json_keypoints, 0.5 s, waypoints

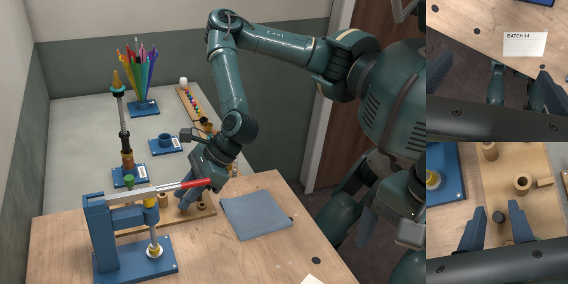R 533 -207 857, 59 -17 -79, -28 -96 0, 30. L 443 224 1030, 0 0 -100, 0 -100 0, 110. Base. Camera 824 343 1440, -46 -68 -57, -83 55 1
{"right": {"points": [461.9, -187.0, 951.7, 540.0, -183.3, 857.4, 526.2, -231.0, 857.1]}, "left": {"points": [442.9, 224.3, 1150.0, 443.0, 159.2, 1030.1, 443.0, 289.2, 1030.0]}, "base": [0.0, 0.0, 0.000]}

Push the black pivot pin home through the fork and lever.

{"right": {"points": [461.8, -187.1, 951.7, 536.8, -194.4, 857.3, 529.4, -220.0, 857.2]}, "base": [-0.3, 0.3, 0.000]}
